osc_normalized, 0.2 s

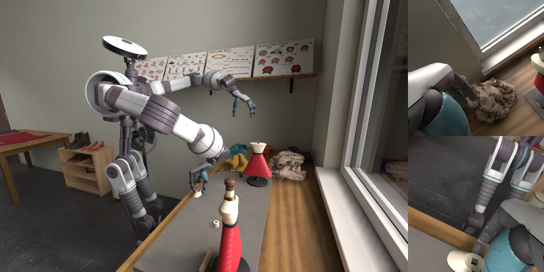R 458 -201 839, -3 -17 -98, -96 26 -2, 17, tips 21 29 153, 23 79 155, 9 55 81. L 721 199 1194, 0 0 -100, -96 29 0, 100, tips 21 2 154, 30 -118 155, 5 -118 155. Base. Camera 639 -1113 1378, -14 96 -25, 99 14 -4

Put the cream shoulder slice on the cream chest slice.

[0.000, 0.005, -0.006, -0.042, -0.113, -0.001, 0.70, 0.000, -0.020, 0.000, 0.000, 0.019, -0.001, 0.000, 0.000, 0.000, 0.000, 0.000, 0.000, 0.000, 0.000, 0.000, -0.68, 0.000, 0.000, 0.000, 0.000, 0.000, 0.000, 0.000, 0.000, 0.000, 0.000, 0.000, 0.000]
